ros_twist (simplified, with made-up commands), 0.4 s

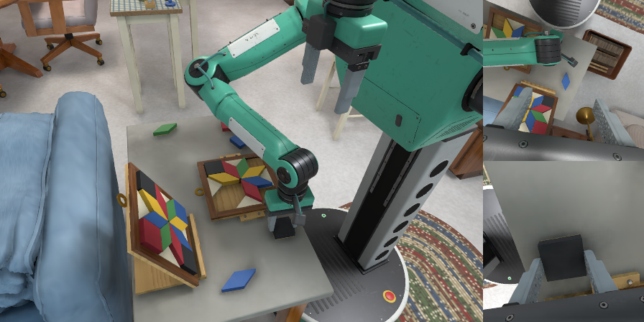R 366 28 26, 1 0 -100, 97 -22 1, 53. L 391 80 464, 0 -1 -100, 0 100 -1, 79. Camera 712 411 724, -35 -63 -69, -90 44 5

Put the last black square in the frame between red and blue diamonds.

right_twist: {linear: {x: -0.006, y: -0.021, z: 0.057}, angular: {x: 0.00, y: 0.00, z: 0.01}}
right_gripper: {position: 0.048}
left_twist: {linear: {x: 0.000, y: 0.000, z: 0.000}, angular: {x: 0.00, y: 0.00, z: 0.00}}
left_gripper: {position: 0.079}
